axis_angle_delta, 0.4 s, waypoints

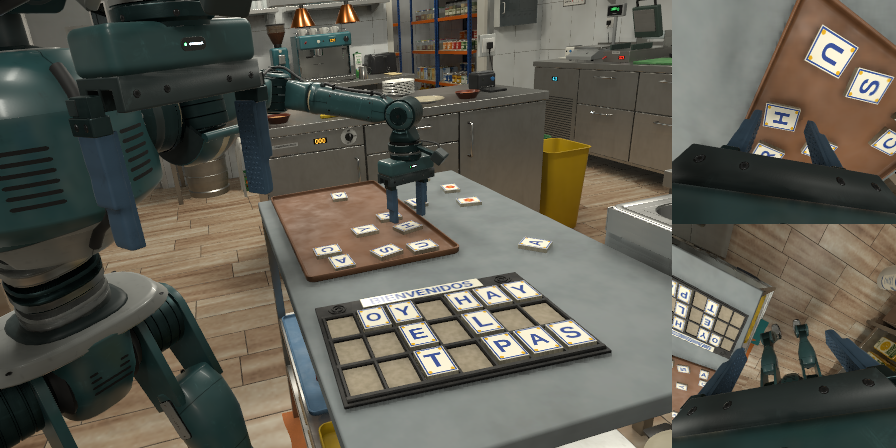R 412 -61 302, 0 0 -100, 0 -100 0, 110. L 227 581 44, -1 -1 -100, -42 -91 1, 60. Base. Camera 698 -271 404, -57 74 -36, 81 58 -9

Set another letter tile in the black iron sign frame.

right position: 0.0 0.0 0.0
left position: -0.4 0.5 -0.4; rotation: -0.03 0.00 1.00 0.5
base: 0.0 0.0 0.0
